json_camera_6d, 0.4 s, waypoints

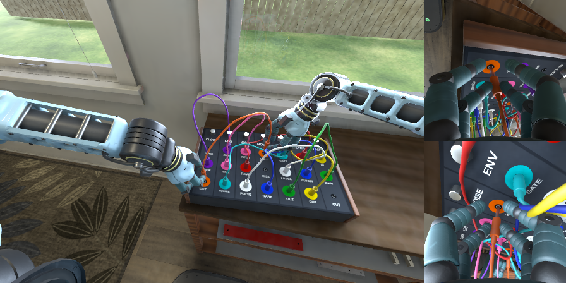R 197 7 569, -37 61 70, 29 79 -53, 21, tips 19 -19 131, 19 17 130, -19 13 133, -19 -12 133. L -48 95 490, 31 42 85, -17 -86 48, 23, tips 19 20 131, 19 -20 131, -19 -11 132, -19 14 134. Base. Camera 538, 0 -67 -75
{"right": {"position": [0.197, 0.007, 0.569], "rotation": [0.880, -0.005, 0.475, 0.293, 0.793, -0.534], "gripper": 0.021, "thumb": [0.019, -0.019, 0.131], "index": [0.019, 0.017, 0.130], "middle": [-0.019, 0.013, 0.133], "ring": [-0.019, -0.012, 0.133]}, "left": {"position": [-0.048, 0.095, 0.490], "rotation": [-0.936, 0.291, 0.199, -0.165, -0.861, 0.481], "gripper": 0.023, "thumb": [0.019, 0.020, 0.131], "index": [0.019, -0.020, 0.131], "middle": [-0.019, -0.011, 0.132], "ring": [-0.019, 0.014, 0.134]}, "base": [0.000, 0.000, 0.000]}

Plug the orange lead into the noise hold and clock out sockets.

{"right": {"position": [0.198, 0.008, 0.571], "rotation": [0.878, -0.003, 0.479, 0.293, 0.795, -0.531], "gripper": 0.023, "thumb": [0.019, -0.019, 0.131], "index": [0.019, 0.020, 0.131], "middle": [-0.019, -0.006, 0.124], "ring": [-0.019, 0.005, 0.126]}, "left": {"position": [-0.047, 0.094, 0.491], "rotation": [-0.936, 0.290, 0.199, -0.165, -0.861, 0.481], "gripper": 0.023, "thumb": [0.019, 0.020, 0.131], "index": [0.019, -0.020, 0.131], "middle": [-0.019, 0.005, 0.125], "ring": [-0.019, 0.000, 0.129]}, "base": [0.000, 0.000, 0.000]}
